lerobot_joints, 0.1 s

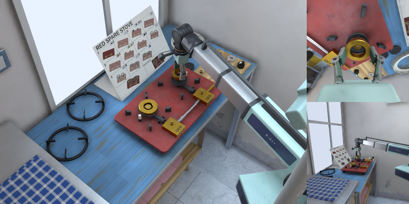R joints -28 100 142 142 0 -100 -72, 698 342 125, 0 0 -100, 99 16 0, 63. Torso joints 536. Base. Camera -433 630 1241, 65 -9 -75, -14 -99 0
{"j1.pos": -27.8, "j2.pos": 99.8, "j3.pos": 142.0, "j4.pos": 142.0, "j5.pos": 0.1, "j6.pos": -99.9, "j7.pos": -71.6, "grip.pos": 65, "t1.pos": 536.2, "forward.pos": 0.0, "left.pos": 0.0, "turn_left.pos": 0.0}

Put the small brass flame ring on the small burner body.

{"j1.pos": -27.7, "j2.pos": 99.2, "j3.pos": 141.0, "j4.pos": 141.0, "j5.pos": 0.0, "j6.pos": -99.3, "j7.pos": -71.6, "grip.pos": 55, "t1.pos": 536.2, "forward.pos": -0.2, "left.pos": 0.1, "turn_left.pos": 0.0}
